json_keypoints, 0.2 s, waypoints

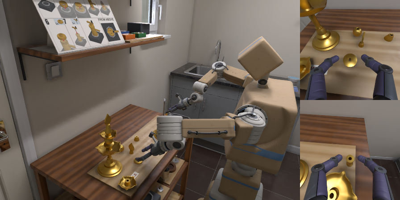R 558 -200 889, 79 5 -61, 6 -100 0, 39, tips 0 -28 146, 0 28 147. L 477 299 864, 78 10 -62, 13 -99 0, 58, tips 0 37 146, 0 -37 147. Base. Camera 26 1028 1550, 45 -80 -40, -86 -51 4
{"right": {"points": [464.0, -205.7, 962.2, 556.8, -170.7, 888.5, 560.2, -229.8, 888.5], "thumb": [0.0, -28.0, 146.4], "index": [0.0, 27.8, 147.0]}, "left": {"points": [383.3, 286.7, 938.5, 481.8, 260.4, 864.2, 471.7, 337.4, 864.2], "thumb": [0.0, 37.4, 146.2], "index": [0.0, -36.8, 146.8]}, "base": [0.0, 0.0, 0.000]}

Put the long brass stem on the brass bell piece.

{"right": {"points": [470.3, -206.1, 939.4, 562.8, -176.5, 865.0, 565.9, -224.4, 865.2], "thumb": [0.0, -19.8, 144.8], "index": [0.0, 16.8, 144.3]}, "left": {"points": [383.6, 287.1, 938.2, 481.9, 260.9, 863.8, 472.2, 337.3, 863.9], "thumb": [0.0, 37.3, 146.5], "index": [0.0, -37.2, 146.8]}}
